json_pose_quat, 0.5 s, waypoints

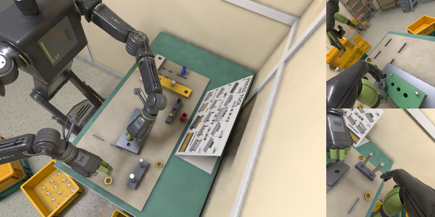R 461 -325 176, 0 0 -100, 100 9 0, 96, tips 15 -12 123, 23 106 124, 7 106 125, -10 40 66, -22 39 59. L 509 -114 89, 0 0 -100, 34 94 0, 36, tips 15 -21 125, 24 -72 126, 6 -72 125, -10 -40 66, -21 -39 60. Base. Camera 719 -380 972, -16 44 -88, 89 46 7
{"right": {"position": [0.461, -0.325, 0.176], "rotation": [0.001, -0.675, -0.738, 0.002], "gripper": 0.096, "thumb": [0.015, -0.012, 0.123], "index": [0.023, 0.106, 0.124], "middle": [0.007, 0.106, 0.125], "ring": [-0.010, 0.040, 0.066], "little": [-0.022, 0.039, 0.059]}, "left": {"position": [0.509, -0.114, 0.089], "rotation": [0.001, -0.173, -0.985, -0.002], "gripper": 0.036, "thumb": [0.015, -0.021, 0.125], "index": [0.024, -0.072, 0.126], "middle": [0.006, -0.072, 0.125], "ring": [-0.010, -0.040, 0.066], "little": [-0.021, -0.039, 0.060]}, "base": [0.000, 0.000, 0.000]}

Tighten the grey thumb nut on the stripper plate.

{"right": {"position": [0.462, -0.320, 0.176], "rotation": [0.001, -0.572, -0.820, 0.000], "gripper": 0.052, "thumb": [0.015, 0.016, 0.124], "index": [0.023, 0.079, 0.125], "middle": [0.007, 0.081, 0.125], "ring": [-0.010, 0.040, 0.065], "little": [-0.021, 0.039, 0.059]}, "left": {"position": [0.505, -0.106, 0.135], "rotation": [0.002, -0.153, -0.988, -0.002], "thumb": [0.016, -0.021, 0.125], "index": [0.024, -0.073, 0.126], "ring": [-0.010, -0.040, 0.065]}}
